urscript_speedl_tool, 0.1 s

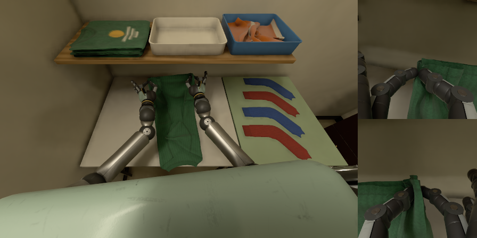R 82 507 592, -16 4 99, 99 -2 16, 0, tips 0 -10 146, 23 78 145, 0 8 148, -23 77 145. L -179 510 549, -12 4 99, 99 -6 12, 0, tips 0 11 144, 23 -84 143, 0 -6 147, -23 -86 142. Base. Head -6 59. Camera 1486, 0 86 52, 100 0 0

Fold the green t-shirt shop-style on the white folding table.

speedl(in_tool([0.005, -0.004, 0.053, 0.00, 0.00, 0.00]), a=5) # right
rq_move(255) # right
set_thumb([0.000, 0.000, 0.000]) # right
set_index([0.000, 0.000, 0.000]) # right
set_middle([0.000, 0.000, 0.000]) # right
set_ring([0.000, 0.000, 0.000]) # right
speedl(in_tool([-0.001, -0.011, 0.057, 0.00, 0.00, 0.00]), a=5) # left
rq_move(255) # left
set_thumb([0.000, 0.000, 0.000]) # left
set_index([0.000, 0.000, 0.000]) # left
set_middle([0.000, 0.000, 0.000]) # left
set_ring([0.000, 0.000, 0.000]) # left
set_base([-0.053, -0.010, 0.00])
set_head([0.00, 0.00])
